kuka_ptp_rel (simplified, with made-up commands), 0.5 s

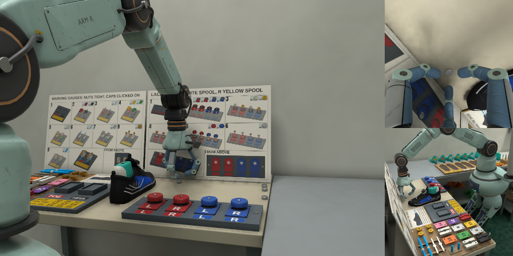R joints 1 51 69 0 51 -121, 606 -6 20, 0 0 -100, -50 86 0, 36, tips 0 -26 132, 23 13 133, -23 13 132. Torso joints 261. Base. Camera -264 -337 265, 95 31 -10, 30 -95 -4

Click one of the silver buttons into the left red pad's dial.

PTP_REL {A1 0.00, A2 1.63, A3 -0.33, A4 0.00, A5 -1.31, A6 0.00}
GRIP(25.3)
SET_thumb({thumb_x 0.0, thumb_y 3.6, thumb_z 0.0})
SET_index({index_x -4.6, index_y -2.6, index_z 0.2})
SET_middle({middle_x 5.4, middle_y -3.0, middle_z 0.3})
